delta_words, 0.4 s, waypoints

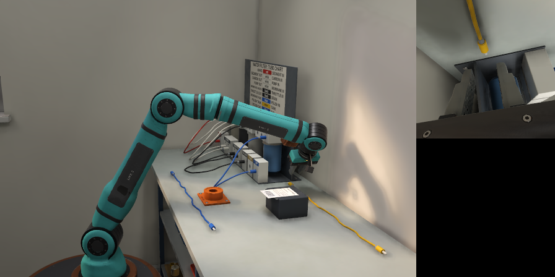R 357 542 1683, -16 78 60, -97 0 -26, 30. Camera 623, 0 24 97, 100 0 0

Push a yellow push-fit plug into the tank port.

R left 7 down 65 away 29 tipaway 7 ccw 1 tipleft 2
